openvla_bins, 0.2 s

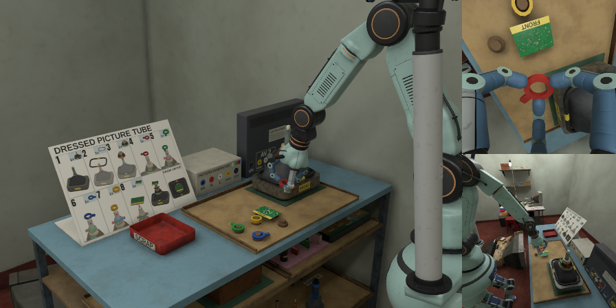R 167 97 1481, -22 82 53, 1 -54 84, 32, tips 0 -25 132, 21 12 132, -21 11 133. Base. Camera 722, 0 -94 -35

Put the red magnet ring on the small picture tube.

130 112 136 124 166 160 30 128 128 128 128 128 128 128 128 128 128 128 128
